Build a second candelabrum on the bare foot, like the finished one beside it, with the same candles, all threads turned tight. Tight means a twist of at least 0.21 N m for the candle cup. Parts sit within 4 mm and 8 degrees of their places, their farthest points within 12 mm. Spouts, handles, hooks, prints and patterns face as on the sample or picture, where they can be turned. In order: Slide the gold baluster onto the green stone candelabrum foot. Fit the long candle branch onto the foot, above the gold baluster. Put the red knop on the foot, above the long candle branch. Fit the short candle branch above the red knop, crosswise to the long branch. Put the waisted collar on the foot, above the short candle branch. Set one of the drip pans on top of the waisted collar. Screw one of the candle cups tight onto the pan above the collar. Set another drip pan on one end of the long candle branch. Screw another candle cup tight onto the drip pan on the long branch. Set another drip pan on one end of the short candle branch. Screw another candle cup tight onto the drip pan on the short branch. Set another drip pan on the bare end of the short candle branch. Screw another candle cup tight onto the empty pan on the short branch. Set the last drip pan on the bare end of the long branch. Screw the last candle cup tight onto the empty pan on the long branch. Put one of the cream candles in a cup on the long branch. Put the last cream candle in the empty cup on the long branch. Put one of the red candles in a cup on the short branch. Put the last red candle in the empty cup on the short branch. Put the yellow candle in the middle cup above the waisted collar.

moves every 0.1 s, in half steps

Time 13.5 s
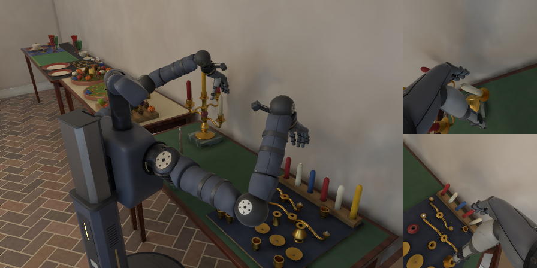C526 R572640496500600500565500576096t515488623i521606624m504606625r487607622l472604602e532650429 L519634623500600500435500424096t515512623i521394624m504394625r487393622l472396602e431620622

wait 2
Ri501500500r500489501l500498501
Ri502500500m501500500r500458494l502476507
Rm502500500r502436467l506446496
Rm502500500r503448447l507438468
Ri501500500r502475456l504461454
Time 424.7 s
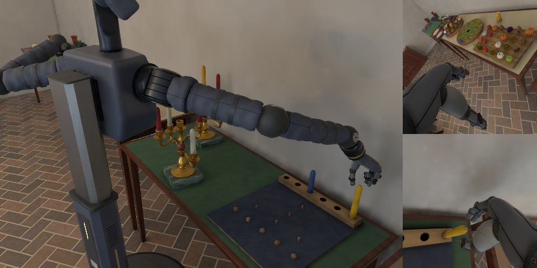C526 R639674491496600500600504508039t515519624i523573625m506574625r490540566l478539560e547596459 L340615641500600500519500402096t515512623i521394624m504394625r487393622l472396602e304591551

R500536500i500495500m500495500
R500530500t500504500i500495500m500495500
R500524500t500504500i500495500m500495500
R498516501t500504500i500495500m500495500
R500510500t500504500i500495500m500495500
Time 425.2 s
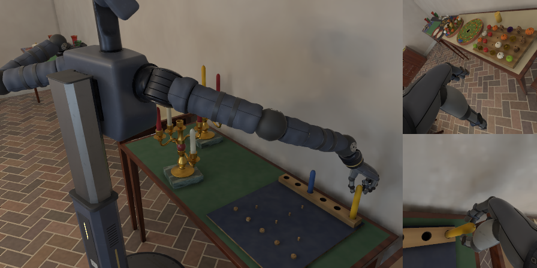C526 R639681491496600500600504508026t515525624i523565626m506566625r490540566l478539560e547600462 L340615641500600500519500402096t515512623i521394624m504394625r487393622l472396602e304591551

Rt500504500i500495500m500495500
Rt500504500i500494500m500495500
Rt500505500i500494500m500495500
Rt499500500i500494500m500494500
Rt500505499i500498499m500498499
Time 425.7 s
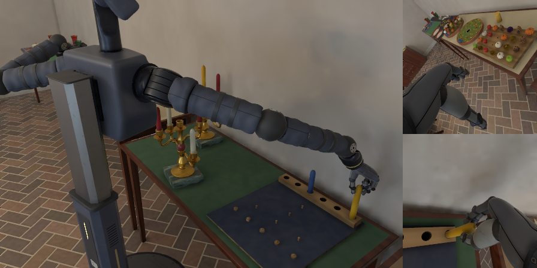C526 R639682491497600500600503508017t515528625i524559626m506560626r490540566l478539560e547601463 L340615641500600500519500402096t515512623i521394624m504394625r487393622l472396602e304591551

Rt501511497i499497498m500496497r500500498l501501498
Rt502519494i499495497m500495496r500500497
R500490500l501501497
R498478501i499492498m499492497r500500497
R497464500t501515496r500500497l500500498
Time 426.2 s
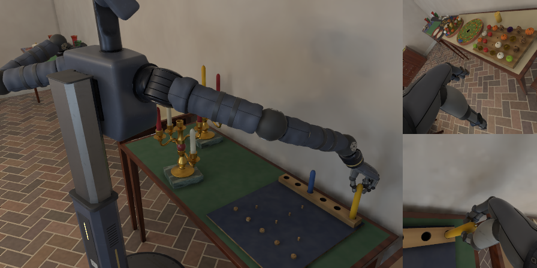C526 R639680491497600500600503508014t516531624i524559625m506561625r490540563l479540557e547599462 L340615641500600500519500402096t515512623i521394624m504394625r487393622l472396602e304591551

R494456502i498491497l500500498
R485452516498498501500r500500497l500500498
R471454530498496504500
R454446545498494504500i499493497r500501497l500501498
R440434556498490504500
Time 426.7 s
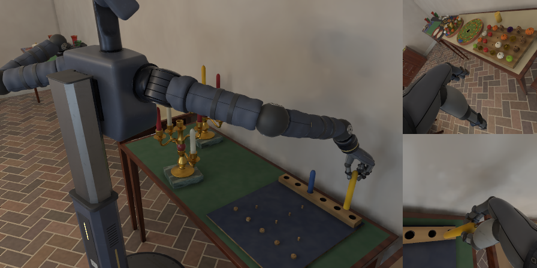C526 R633667496495600499599505511014t516530624i524558625m505560625r490540559l478540554e546592453 L340615641500600500519500402096t515512623i521394624m504394625r487393622l472396602e304591551

R429428565497488505500
R424428568497488505500r500501498l500501498e493466477
R421430570497488505500
R418432570497486505500
R416434571498484504500i498493498r500501499
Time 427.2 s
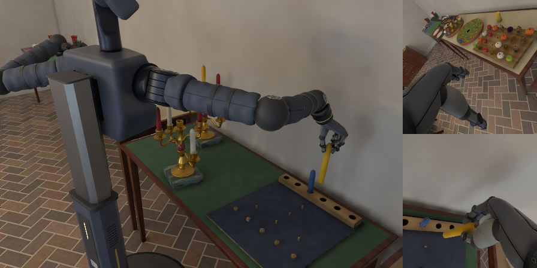C526 R612648514492600495597509522014t516530624i524558625m505560625r490542556l478542551e544584447 L340615641500600500519500402096t515512623i521394624m504394625r487393622l472396602e304591551

R416436568498484504500
R412438567498482504500
R408442568498480504500
R405444568498478501500
R404446566498476501500
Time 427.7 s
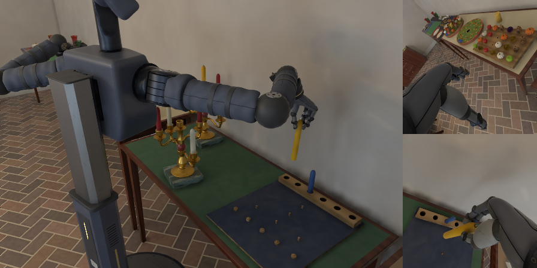C526 R587632531492599492592510538014t516530624i524558625m505560625r490542556l478542551e545583448 L340615641500600500519500402096t515512623i521394624m504394625r487393622l472396602e304591551

R400450561498476501500
R397452561500476503500
R397450558500476503500e518490537
R398452556498476501500
R395452553498476501500
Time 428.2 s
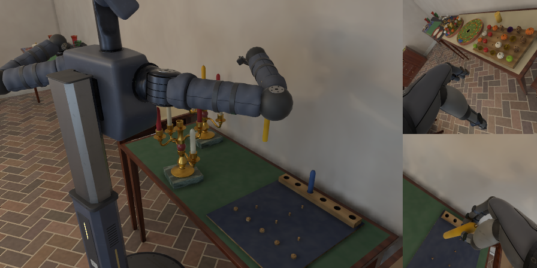C526 R560619546494599489582511557014t516530624i524558625m505560625r490542556l478542551e549581458 L340615641500600500519500402096t515512623i521394624m504394625r487393622l472396602e304591551

R392456550497478503500
R389462545498480501500
R386470542501480502500
R383478539503482503500
R382482537504482502500e510486592
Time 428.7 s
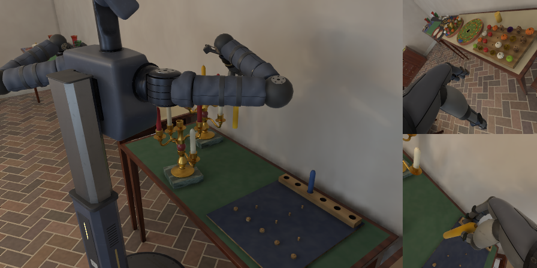C526 R529609558496599488569511571014t516530624i524558625m505560625r490542556l478542551e553580478 L340615641500600500519500402096t515512623i521394624m504394625r487393622l472396602e304591551

R381486539504480499500e505482598
R381488539504480499500e496466606
R381490539506480500500e487448603
R381490539507480502500e478442603
R384494533506482500500e469454608
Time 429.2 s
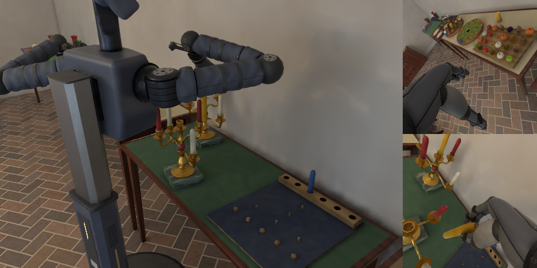C526 R497606568498600493555507583014t516530624i524558625m505560625r490542556l478542551e551569506 L340615641500600500519500402096t515512623i521394624m504394625r487393622l472396602e304591551

R391496532504482502500e459456603
R408502528504484502500e458454580
R427504523504488502500
R454508513504492502500
R474508506
